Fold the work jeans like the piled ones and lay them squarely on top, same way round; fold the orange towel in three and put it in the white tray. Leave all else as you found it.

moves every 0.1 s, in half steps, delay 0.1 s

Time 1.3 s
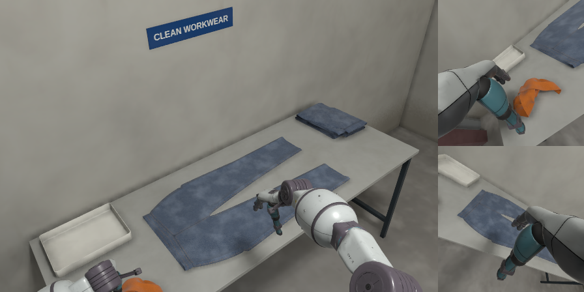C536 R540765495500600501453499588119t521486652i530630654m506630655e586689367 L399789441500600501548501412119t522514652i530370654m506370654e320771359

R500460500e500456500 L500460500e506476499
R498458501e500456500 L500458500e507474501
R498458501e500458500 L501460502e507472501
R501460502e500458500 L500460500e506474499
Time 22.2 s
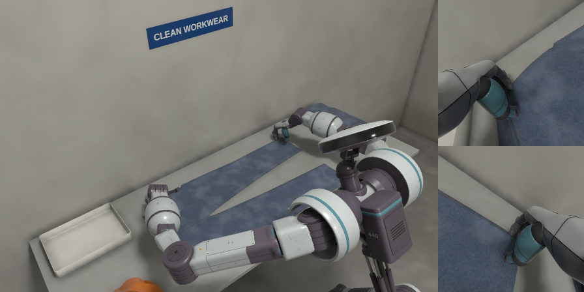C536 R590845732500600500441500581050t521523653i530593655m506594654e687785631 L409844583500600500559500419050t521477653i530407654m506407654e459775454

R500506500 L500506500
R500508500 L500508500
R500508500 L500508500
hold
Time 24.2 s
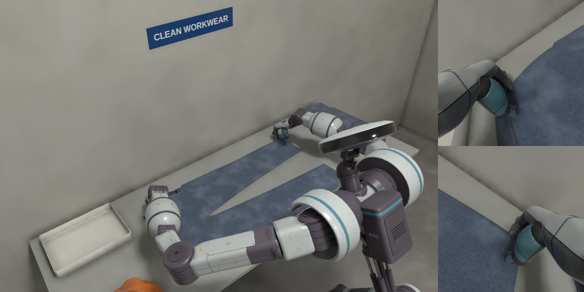C536 R590845732501600500441500581046t521524653i530591655m506590654e686785631 L409845583500600500559501419045t521476654i530411655m505410655e460776454

R498512501t500505500i500495500m500495500 Lt500494500i500507500m500506500
Rt500505500i500495500m500495500 Li500505500
R498510501t500505500i500494500m500495500 Lt500495500i500506500m500505500
Rt500506500i500494500m500495500 Lt500493500i500507500m500505500
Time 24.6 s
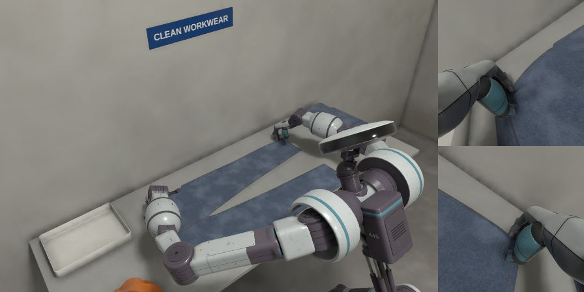C536 R590845732501600500441500581037t521527654i530585655m506585654e686785631 L410845583500600500559500419035t521473654i530418655m505416655e460776454

Rt500506500i500494500m500495500 Lm500505500
Rt500507499i500494499m500495500 L498512501t501492499i500507499m500505500
R498512501t500507499i500494499m500495500 Lt500492499i500508499m500505500
Rt500507499i500495500m500495500 Lt500497499m500505500
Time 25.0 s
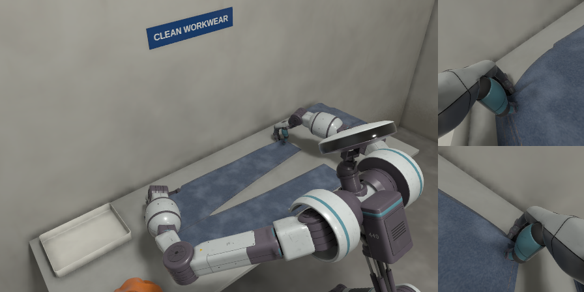C536 R590845732501600500441500581025t521532653i530577654m506578654e686785631 L410845583500600500559500419024t521468654i530425655m505423655e460776454

Rm500495500 Li500506500m500505500
Rt500505500i500496500m500495500 L498510501i500506500m500505500
Rt500505500i500495500m500495500 Li500506500m500505500
Rt500505500i500495500m500495500 Li500507500m500506500
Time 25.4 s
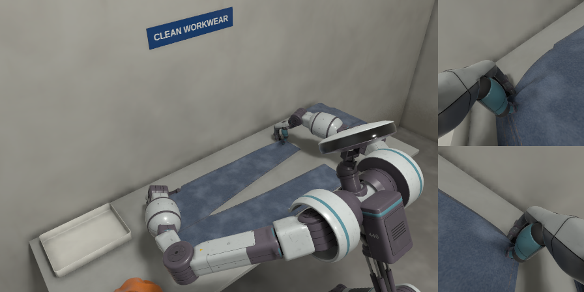C536 R590845732500600500441500581016t521536653i530573655m506572654e686785631 L409845583500600500559500419018t521469653i530431655m506429655e460776454

R501510502t500501500i500495500m500495500 L499512498i500507499m500506500
Ri500494500m500495500 Li500508499m500506500
Ri500494500m500495500 Lm500506500
Ri500493500m500495500 Lt500496499i499503499m500501499
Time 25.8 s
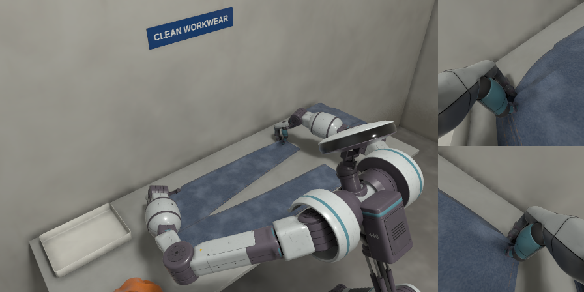C536 R590845732500600500441500581010t522537653i530567655m506567654e686785631 L409845583500600500559501419012t521469653i530436655m506435655e460776454

Ri500494499m500495500 Lt501481496i499511496m501504498
R500512500t500509498i500494498m500498499 Lt503468491i498518492m501508496
Rt502524493i499485494m500494497 Lt504460485i498522488m501512494
Rt504537486i499478489m500491494 Lt504462485m501511494
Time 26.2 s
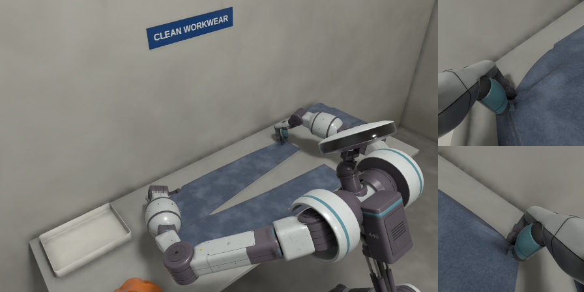C536 R590845732500600500441500581001t522540653i529561654m506561654e686785631 L410846583500600500559500419000t522462653i531443653m506441653e460776454

R499510503t504538484i499476488m501489494 Lt504462485m501510495
Rt504538484i499475487
L497512499
Rt504538484m500490495 Lt504463485m498510495
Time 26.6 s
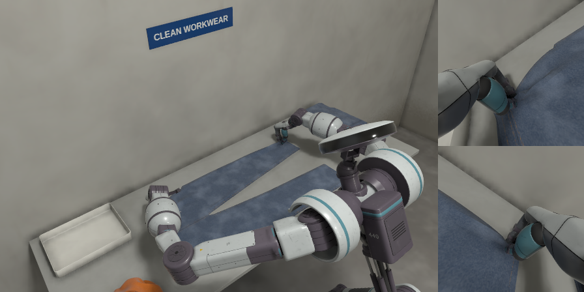C536 R590845732500600500441500581000t522542653i530561654m508560653e686785631 L410845583500600500559500419000t522460653i531441654m510442653e460776454

R501512502i498474487
Rm499489494
Rt504538484
Rt504539483m501489494 L496510502
hold
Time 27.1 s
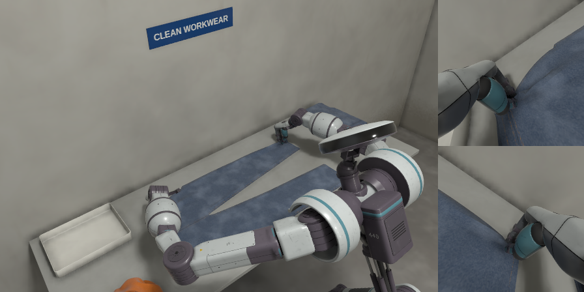C536 R590845732500600500441500581000t522542653i530561655m504558653e686785631 L410845583500600500559500419000t522460653i531441654m510442653e460776454

hold
L497512499
hold
R499512503500500500500
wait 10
R500506500 L497506499
R502500499 L499502498
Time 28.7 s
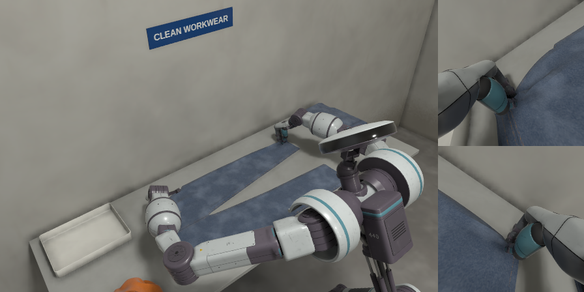C536 R590845732500600500441500581000t522543653i530562655m504558653e687785631 L410845583500600500559500419000t522460653i531441654m510442653e460776454

R504488498 L500492496500498500500
R508474493 L501478493
R511458487 L503464489
R514450483 L506458485
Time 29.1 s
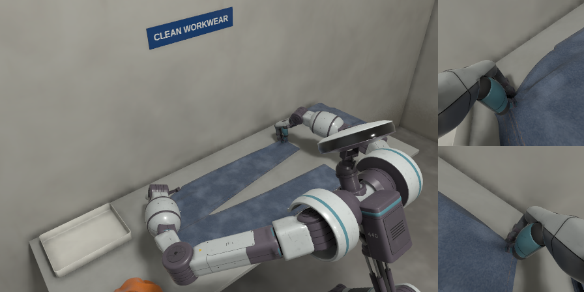C536 R591840731500600500441500581000t522543653i530562655m504558653e690783631 L410842582500600500560500420000t522459653i531440654m510442653e459775452

R517450482 L508456482
R519452481 L510456481
R521454475 L511458478
R521456472 L510458476500500500500
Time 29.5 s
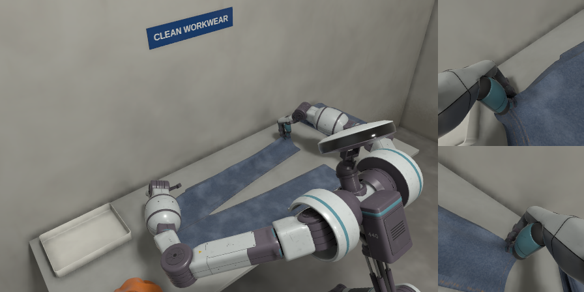C536 R594830726500600501441499581000t522543653i530562655m504558653e697780630 L413833579500600500560500420000t522459653i531440654m510442653e459771447

R525458470501500502500e545476491 L513458474503500501500
R528460469502500504500 L515460474504500503500
R531460465504500503500 L518462470504500503500
R534462461504500503500 L519462467504500503500e503474455
